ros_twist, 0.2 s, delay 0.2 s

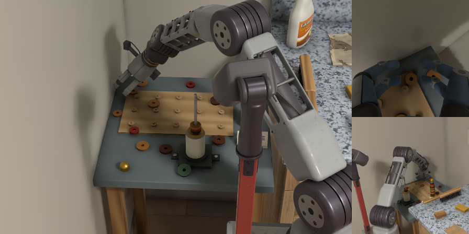R 903 538 30, 26 54 -80, 91 -42 0, 39, tips 19 -28 131, 18 27 130, -18 28 131, -18 -28 130. Camera -563 249 1118, 77 7 -64, 8 -100 -2

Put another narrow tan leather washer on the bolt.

twist: {linear: {x: -0.001, y: 0.001, z: -0.018}, angular: {x: 0.00, y: 0.00, z: 0.00}}
gripper: {position: 0.021}
thumb: {thumb_x: 0.000, thumb_y: 0.036, thumb_z: 0.000}
index: {index_x: 0.000, index_y: -0.034, index_z: 0.000}
middle: {middle_x: 0.000, middle_y: -0.035, middle_z: 0.000}
ring: {ring_x: 0.000, ring_y: 0.034, ring_z: 0.000}
